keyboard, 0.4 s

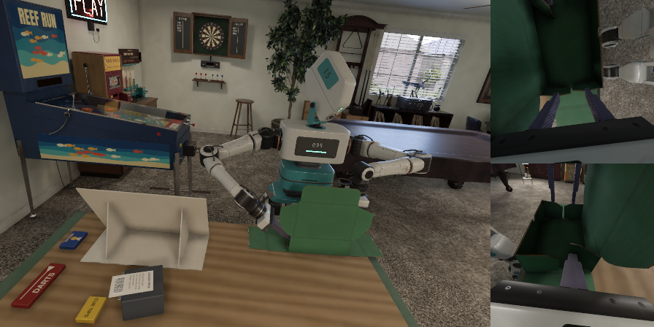R 251 687 908, 81 58 -10, -12 0 -99, 0. L 483 639 940, 0 100 0, -2 0 100, 64. Base. Camera 1548, 3 38 92, 100 -9 0

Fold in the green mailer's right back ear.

R> d24 f1 s22 e1 l3
